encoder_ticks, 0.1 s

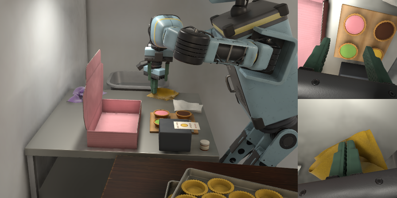R joints 93 34 -78 112 74 -96 32, 440 -129 39, 0 -1 -100, 68 -73 1, 2. L joints 125 36 -90 114 101 -92 -13, 429 128 184, 1 0 -100, -100 3 -1, 56. Torso joints 433. Base. Camera 460 1450 580, 0 -94 -35, -100 -1 3
3108,2440,1159,3319,2890,951,2408,2,3470,2456,1024,3344,3195,999,1899,56,433,0,0,2048

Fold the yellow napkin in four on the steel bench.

3112,2423,1164,3277,2884,955,2410,2,3470,2456,1024,3344,3195,999,1899,56,433,0,0,2048
